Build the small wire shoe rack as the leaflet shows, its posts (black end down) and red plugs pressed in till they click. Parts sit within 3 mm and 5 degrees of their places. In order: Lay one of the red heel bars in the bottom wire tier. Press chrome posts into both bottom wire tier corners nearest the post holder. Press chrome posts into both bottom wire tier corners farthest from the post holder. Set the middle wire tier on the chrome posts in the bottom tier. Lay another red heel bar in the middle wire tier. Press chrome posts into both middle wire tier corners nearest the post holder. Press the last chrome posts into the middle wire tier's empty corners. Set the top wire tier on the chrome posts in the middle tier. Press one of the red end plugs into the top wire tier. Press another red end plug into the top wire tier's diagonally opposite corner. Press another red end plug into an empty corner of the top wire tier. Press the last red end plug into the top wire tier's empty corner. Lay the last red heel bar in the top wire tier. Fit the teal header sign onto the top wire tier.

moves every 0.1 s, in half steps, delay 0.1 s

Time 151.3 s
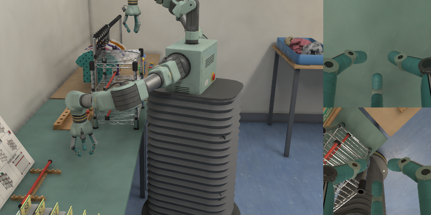C520 R468595851500600500599500516036t500474647i522513647m477513647e538557835 L418688636506599509425510434037t500527647i522487647m477487647e462610588

B499509414
B499509412
B499509413
B498509414
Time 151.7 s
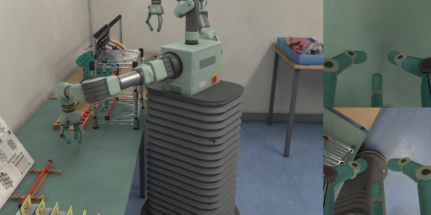C520 R504595862500600500600500492036t500474647i522513647m477513647e568557829 L402688666508599508411510455037t500527647i522487647m477487647e434610609

B498509416
B499508419
B499508423
B499507429
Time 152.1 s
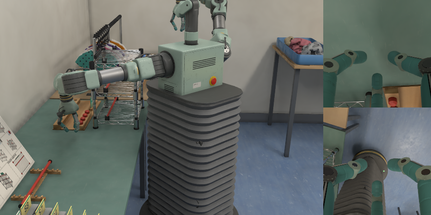C520 R540595864500600500595500469036t500474647i522513647m477513647e593557817 L395688697509599506403510477037t500527647i522487647m477487647e412610634

B499507434
B499506441
B499505448
B499504457
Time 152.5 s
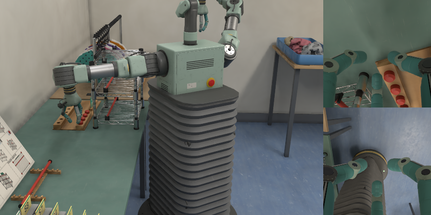C520 R564595860500600500588500453036t500474647i522513647m477513647e607557808 L394688720510599504401510493037t500527647i522487647m477487647e403610651

B500504465
B500503473
B500502482
B500501492
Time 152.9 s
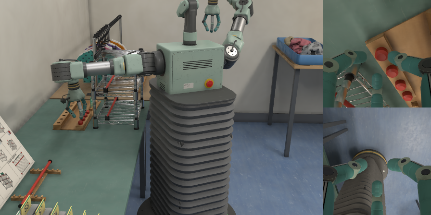C520 R581595856500600500583500444036t500474647i522513647m477513647e618557798 L396688735510599503401510504037t500527647i522487647m477487647e396610666

hold
hold
L502512496
L500526494
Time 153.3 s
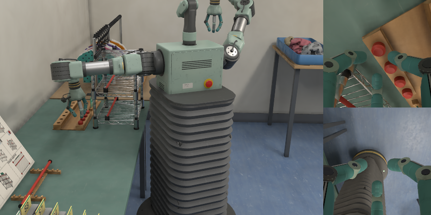C520 R582595855500600500582500443036t500474647i522513647m477513647e618557798 L396688736510599503401510505037t500527647i522487647m477487647e396610667

L500538494499498502500
L502540496
L503538497
L503536497502500501500
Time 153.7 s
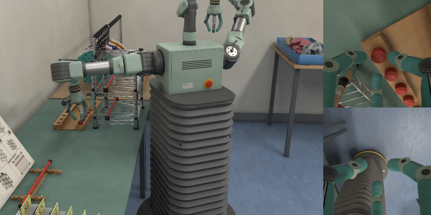C520 R582595855500600500582500443036t500474647i522513647m477513647e618557798 L396694735510599503401510504037t500527647i522487647m477487647e396611668

L501524498
hold
hold
Lt500496500i496502500m504502500
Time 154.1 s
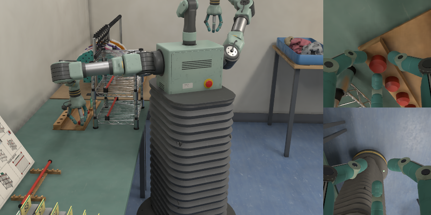C520 R582595855500600500582500443036t500474647i522513647m477513647e618557798 L396698735510599503401510504037t500527647i522487647m477487647e396612668

Lt500490500i495503500
L502500501t500495500m504503500
Lt500495500i495503500m504503500
Lt500499500i496503500m505503500
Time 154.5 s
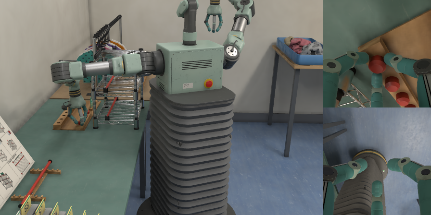C520 R582595855500600500582500443036t500474647i522513647m477513647e618557798 L396698735510599503401510504026t500520646i518489647m481489647e396612668

Lt500496499i496503498m505503498
Lt500490495i489507493m512507493
Lt500484492i482510489m518511489
Lt500484492m518511489
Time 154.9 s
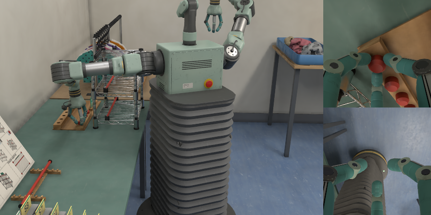C520 R582595855500600500582500443036t500474647i522513647m477513647e618557798 L396698735509599503401509504022t500519646i516491646m483490646e395612668

hold
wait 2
L504490500
L504480500
L504466500
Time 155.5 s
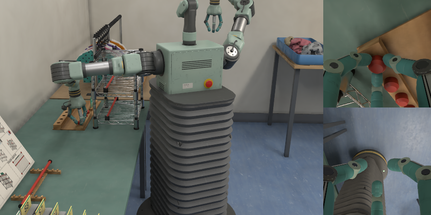C520 R582595855500600500582500443036t500474647i522513647m477513647e618557798 L396698735509600503401509504021t500518646i516492645m483490646e396612668

L504450500
L503426499t500489496i489506495m511508494
L501400498m511509494
L500374500t500489495
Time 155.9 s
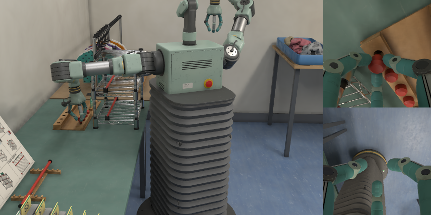C520 R582595855500600500582500443036t500474647i522513647m477513647e618557798 L396690735510599504401509504021t500518646i516491646m483490646e396610665

L501358498i488506494
L503350499t500487494i486507493m514510492
L503348499498500499500t500486493i485509492m516511491
L503350499t500485492i483510490m518512489
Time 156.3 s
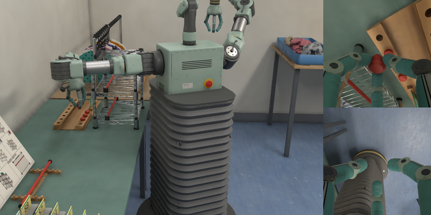C520 R582595855500600500582500443036t500474647i522513647m477513647e618557798 L396667735509599504401509504021t500518646i516491646m483490646e397606663

L502350501
L503350499
L503354499
L503384499
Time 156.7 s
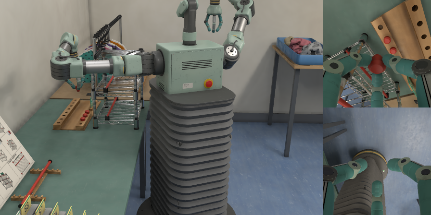C520 R582595855500600500582500443036t500474647i522513647m477513647e618557798 L395646735509600503401509505021t500518646i516491646m483490646e396606666

L504416500
L505444498
L505456498t500487494i486508493m514511492
L503460499499500502500t500490495i489506495m511510493
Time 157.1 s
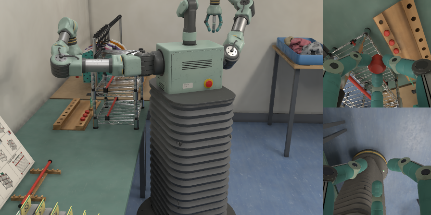C520 R582595855500600500582500443036t500474647i522513647m477513647e618557798 L396629735510599503401509504021t500518646i516491646m483490646e395604672

L503460499
L503458499m512509493
L503456499t500489495i490507495
L503450499
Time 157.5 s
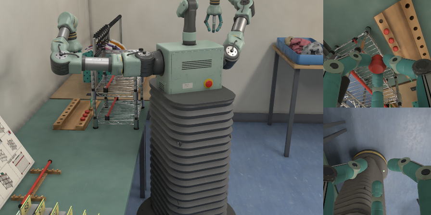C520 R582595855500600500582500443036t500474647i522513647m477513647e618557798 L396623736509600503400509504021t500518646i515491646m482491646e395600674

L503446499
L503442497
L503442497
L508440497
